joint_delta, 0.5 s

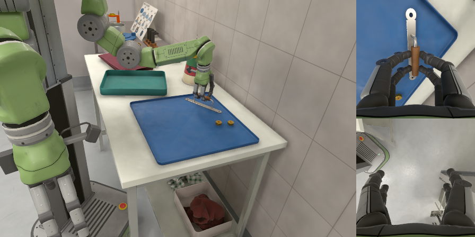R joints 41 -17 90 48 122 153 120, 426 -457 229, 14 1 -99, 74 -66 10, 126, tips 18 -74 147, 18 74 147, -18 74 147, -18 -74 147. L joints 21 -14 54 65 129 120 8, 471 392 58, 7 21 -98, 30 93 22, 12, tips 18 13 146, 18 -15 146, -18 -14 146, -18 14 146. Torso joints 792. Base. Camera 688 -668 602, -26 80 -53, 94 34 6

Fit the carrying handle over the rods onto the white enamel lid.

L520500643460402663333488t500488495i500518493m500518492r500483493 B500500500
